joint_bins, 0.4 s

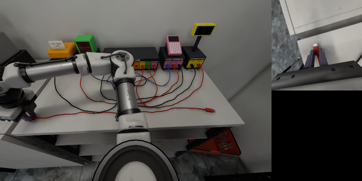R joints -3 100 -79 112 96 -81 28, 457 453 23, 0 29 -96, 100 0 0, 16. Torso joints 624. Base. Head 0 49. Camera 249 0 428, 66 0 -75, 0 -100 0

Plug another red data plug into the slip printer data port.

135 144 141 120 139 116 156 1 128 128 128 128 128 128
